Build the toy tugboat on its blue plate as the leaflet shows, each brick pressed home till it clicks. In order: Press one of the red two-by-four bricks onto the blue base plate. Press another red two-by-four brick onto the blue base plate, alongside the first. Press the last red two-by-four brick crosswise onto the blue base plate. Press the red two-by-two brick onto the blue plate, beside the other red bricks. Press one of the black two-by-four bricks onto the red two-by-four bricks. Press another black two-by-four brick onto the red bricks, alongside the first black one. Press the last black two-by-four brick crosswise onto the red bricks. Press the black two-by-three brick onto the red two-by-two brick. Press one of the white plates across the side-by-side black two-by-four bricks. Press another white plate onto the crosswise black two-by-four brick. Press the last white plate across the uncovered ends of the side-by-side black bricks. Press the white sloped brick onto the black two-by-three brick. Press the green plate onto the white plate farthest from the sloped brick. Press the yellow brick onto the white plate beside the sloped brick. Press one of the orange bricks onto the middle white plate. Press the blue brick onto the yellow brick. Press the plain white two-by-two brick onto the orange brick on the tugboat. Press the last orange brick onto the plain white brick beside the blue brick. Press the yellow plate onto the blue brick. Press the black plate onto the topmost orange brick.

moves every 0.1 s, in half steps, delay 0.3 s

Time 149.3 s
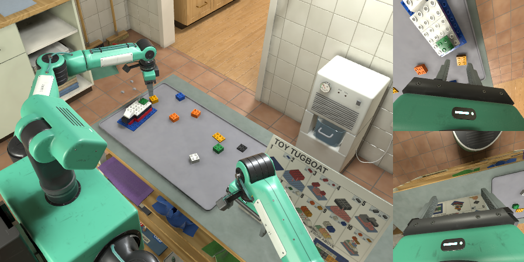C547 R537730381500600500430500572110e566698296 L450773568500600500471500596043e372706517

L504514507500480500500
hold
hold
hold
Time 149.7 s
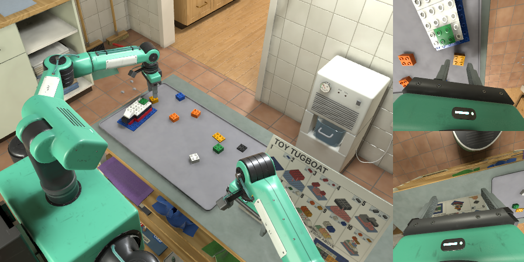C547 R537730381500600500430500572110e566698296 L452779571500600500450500587043e377708518

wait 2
L499506498
L499514496
L499526496
L501534498
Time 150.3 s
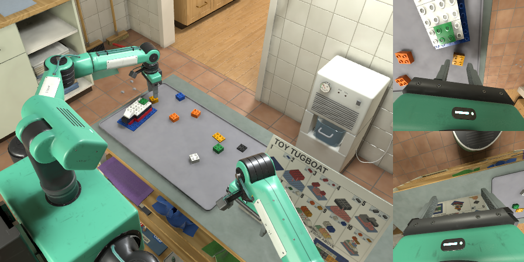C547 R537730381500600500430500572110e566698296 L452780571500600500448500585043e378709518

L501530498
L499520498
L499508498
hold
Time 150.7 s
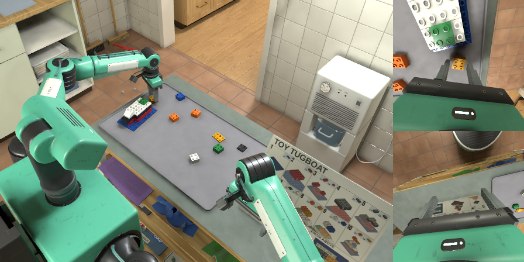C547 R537730381500600500430500572110e566698296 L453786571500600500448500585043e378711518

hold
L500496500500500500475
hold
L499498498
hold
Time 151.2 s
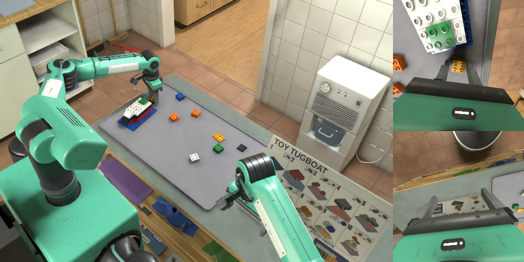C547 R537730381500600500430500572110e566698296 L453788571500600500448500585043e379713518

hold
hold
hold
L498490499
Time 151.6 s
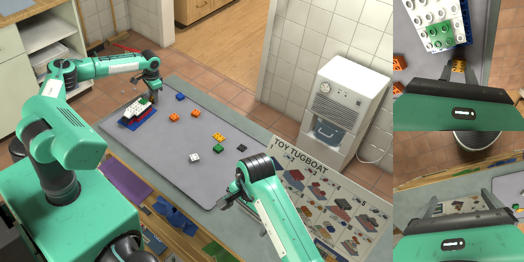C547 R537730381500600500430500572110e566698296 L453788571500600499448500585031e379713518

L498478499
L499456498502498499500
L496438491502496499500
L486428477500492500500e473468499
L472428461498484501500e458466494
L461442439498476499500e436474490
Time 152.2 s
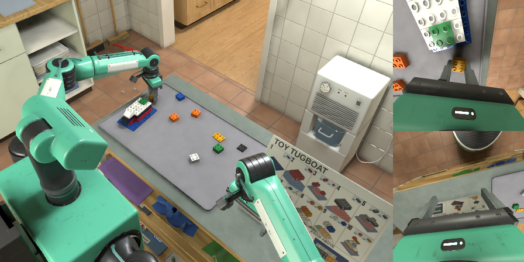C547 R537730381500600500430500572110e566698296 L452784571500600500448500585031e378711518

L451460424500468500500
L445482416499464502500
L446500418498466501500
L457518432498472499500
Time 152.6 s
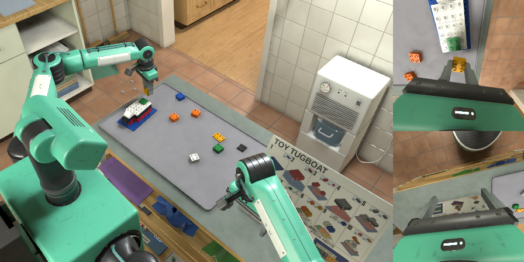C547 R537730381500600500430500572110e566698296 L448769563501600500438500579031e367704517

L469528450498478499500
L482526470
L492516485498496499500
L496508493500498500500
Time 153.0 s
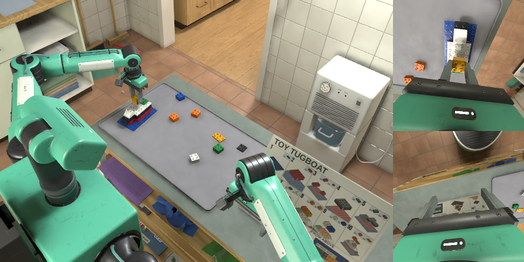C547 R536730381500600500430500572110e566698296 L437769547500600501421500562031e351705512

hold
hold
hold
hold
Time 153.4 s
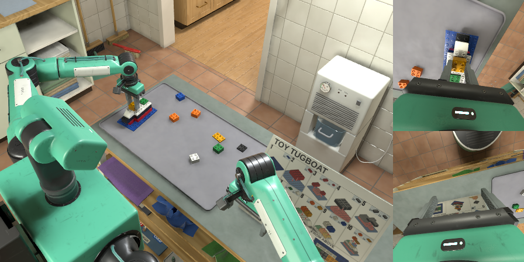C547 R537730381500600500430500572110e566698296 L435773543500600500418500557031e348706511

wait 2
L499498498
L499498496
L497500495
L497502495
hold
L499502498
